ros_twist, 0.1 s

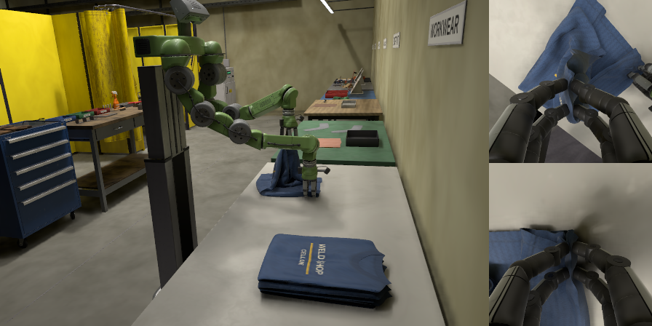R 592 9 821, 0 19 -98, -1 -98 -19, 0, tips 18 -7 147, 18 8 148, -18 9 147, -18 -7 148. L 468 173 1011, -1 0 -100, 68 -73 0, 0, tips 17 6 148, 18 -10 149, -18 -7 148, -18 10 148. Base. Camera 764 -1614 1448, -27 92 -28, 96 27 -5

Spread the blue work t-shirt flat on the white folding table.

right_twist: {linear: {x: 0.000, y: 0.000, z: 0.111}, angular: {x: 0.00, y: 0.00, z: 0.00}}
right_gripper: {position: 0.000}
right_thumb: {thumb_x: 0.000, thumb_y: 0.000, thumb_z: 0.000}
right_index: {index_x: 0.000, index_y: 0.000, index_z: 0.000}
right_middle: {middle_x: 0.000, middle_y: 0.000, middle_z: 0.000}
right_ring: {ring_x: 0.000, ring_y: 0.000, ring_z: 0.000}
left_twist: {linear: {x: 0.004, y: -0.003, z: 0.113}, angular: {x: 0.00, y: 0.00, z: 0.00}}
left_gripper: {position: 0.000}
left_thumb: {thumb_x: 0.000, thumb_y: 0.000, thumb_z: 0.000}
left_index: {index_x: 0.000, index_y: 0.000, index_z: 0.000}
left_middle: {middle_x: 0.000, middle_y: 0.000, middle_z: 0.000}
left_ring: {ring_x: 0.000, ring_y: 0.000, ring_z: 0.000}
cmd_vel: {linear: {x: 0.000, y: 0.000}, angular: {z: 0.00}}
